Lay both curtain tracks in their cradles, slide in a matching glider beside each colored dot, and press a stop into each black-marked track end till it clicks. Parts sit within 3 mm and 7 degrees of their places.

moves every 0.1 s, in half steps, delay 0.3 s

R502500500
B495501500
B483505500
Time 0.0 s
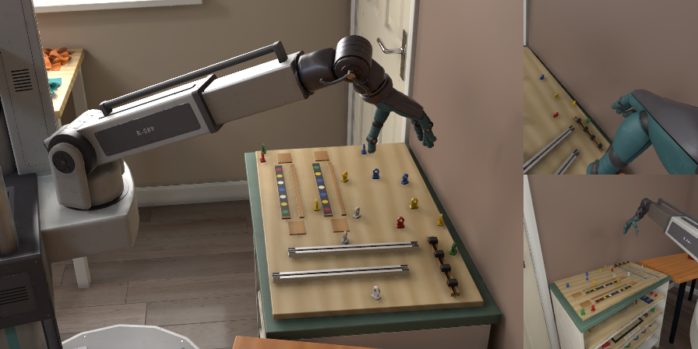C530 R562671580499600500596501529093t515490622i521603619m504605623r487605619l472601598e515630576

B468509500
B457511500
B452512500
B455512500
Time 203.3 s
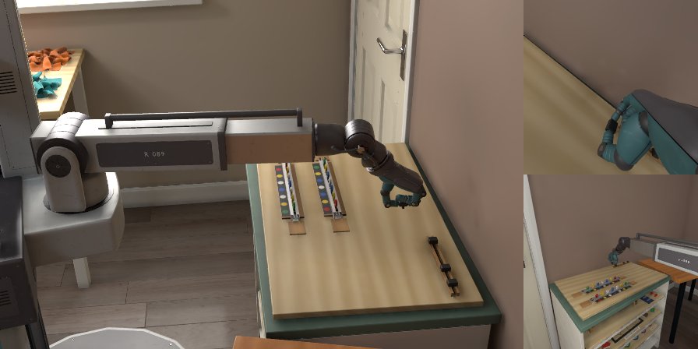C530 R573733616500600500600500506003t518531604i518564605m507534581r492530573l483532565e521682609

R451500603
R451500603i501497499
R451502603t500501500m500500499r500500498l501500500
R453500603502502502500
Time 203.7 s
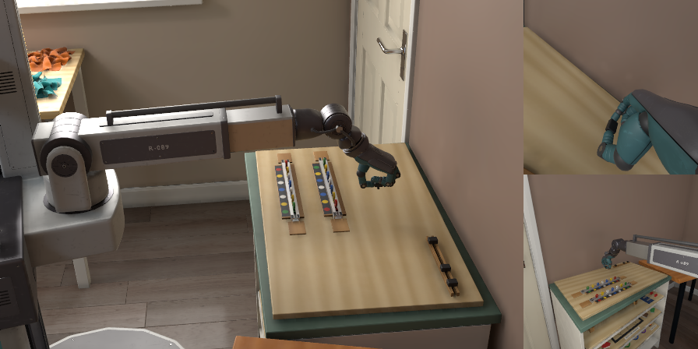C530 R561733639500600501600500505004t518531604i518564605m507535583r491530575l482531567e510682628

R453500603
R451500603i500498499
R450504601r500500499
R450506601
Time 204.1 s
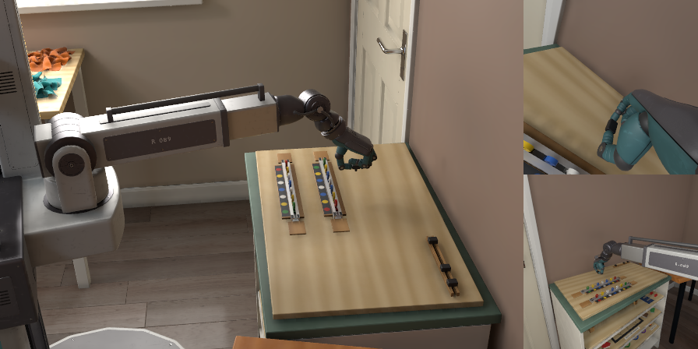C530 R550733663500600501600500504003t518531604i519563605m507535582r491530574l482531567e500682648

R454510595m500500501
R460518584t499500500r500501500l500501501
R472526562502500502500
R482532537m500500501l500501502
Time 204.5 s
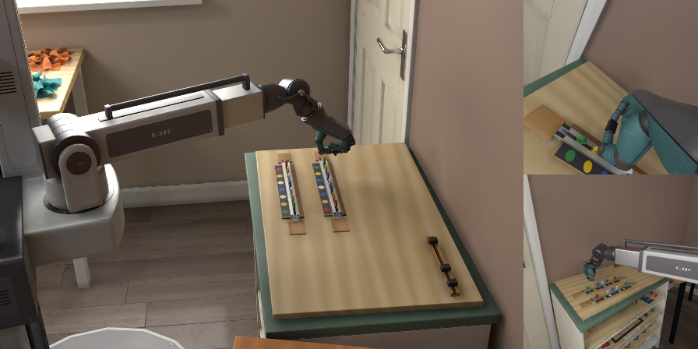C530 R539734685500600501600500504003t518531604i518563605m507535582r491530574l482531567e490683666

R494532517t500500499
R501526504r500499500l501500501
R502514498
hold
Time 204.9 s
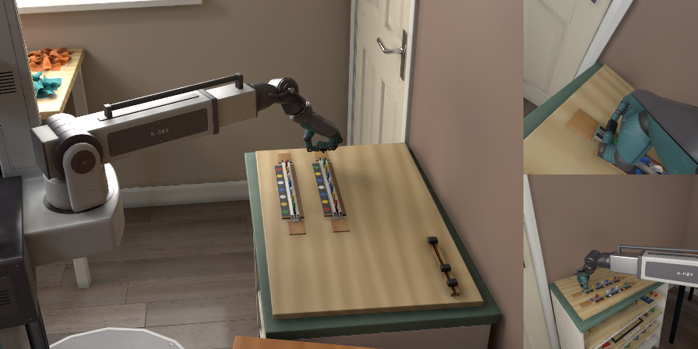C530 R533740697499600501600501504004t517530605i518563605m507535583r491531575l482532568e485687678

R502500498t500502499m500500499r500500499l501500500
Rt500503499i500497498m500500498r500500497l501500499
Rm500499497r500499496l501500498
Rt500501500
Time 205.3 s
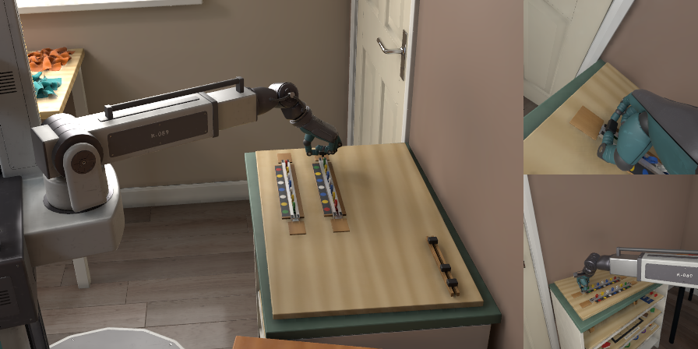C530 R533742697499600502600501504004t517530604i518563605m507535584r492531576l482532568e485690678

Ri500498499
R502500498r500500499
Rt500500499m500501501l500500501
Rr500500501l500500502
